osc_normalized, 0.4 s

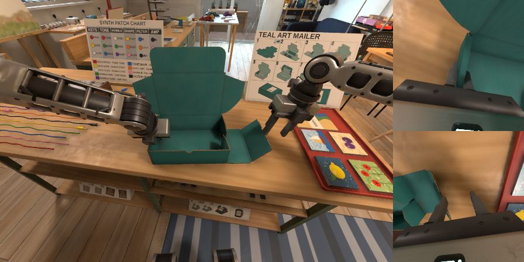R 443 -281 63, 1 15 -99, -4 -99 -15, 54. L 479 113 22, 49 -1 -87, -3 -100 -1, 9. Base. Head -3 45. Camera 119 -5 401, 71 -4 -70, -5 -100 0

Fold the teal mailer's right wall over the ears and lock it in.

[0.007, 0.213, -0.101, 0.100, 0.000, 0.004, 0.00, 0.000, 0.000, 0.000, 0.000, 0.000, 0.000, 1.00, 0.000, 0.000, 0.000, 0.000, 0.000]
